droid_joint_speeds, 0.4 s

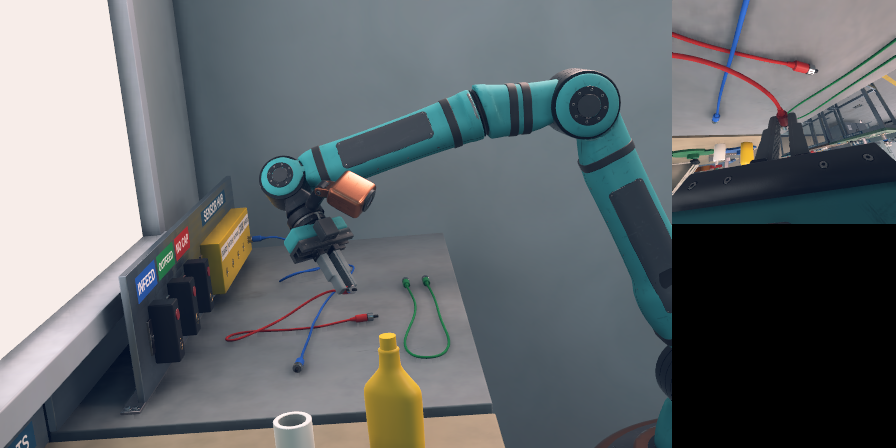R joints -21 17 88 33 102 -128, 645 349 83, -57 35 -75, -53 -85 1, 13. Camera 123 1679 507, 36 -91 -22, -93 -35 -10

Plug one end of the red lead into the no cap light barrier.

[0.08, -0.07, 0.10, 0.21, -0.39, 0.46, 1.00]
